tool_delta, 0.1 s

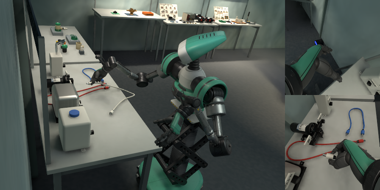R -255 812 1599, -43 77 -47, -37 32 87, 6, tips 14 33 124, 15 62 125, 6 45 63, -10 43 56, -22 42 51. L 159 691 943, -79 61 10, -8 -26 96, 96, tips 15 12 123, 21 -106 124, 4 -106 125, -13 -107 122, -28 -104 102. Base. Camera 918, 6 47 88, 99 -13 0

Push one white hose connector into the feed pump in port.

R512540516500498500494t503524491i505475490m500500500r500500500l500500500 L500500500 B500500500
